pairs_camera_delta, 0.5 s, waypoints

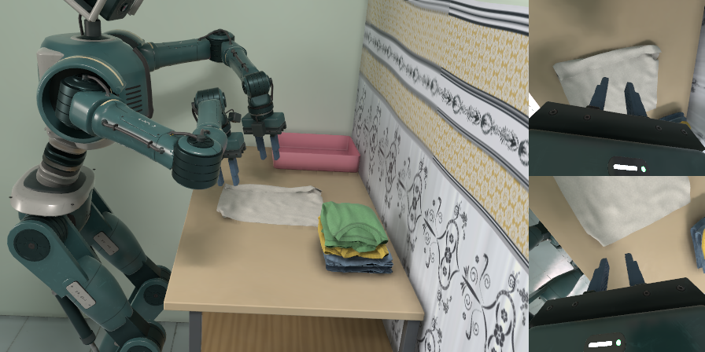R -90 10 1396, 17 87 47, 95 -2 -30, 30. L 15 -59 1579, 18 88 45, 90 4 -43, 30. Base. Camera 646, 6 -93 -37

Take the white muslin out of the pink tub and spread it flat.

R: position x=-6 y=+8 z=+13 rotation rx=+3.0 ry=+29.6 rz=+15.1 | L: position x=+77 y=+30 z=-63 rotation rx=+4.2 ry=+28.7 rz=+12.7 | base forward=+0 left=+0 turn_left=+0.0
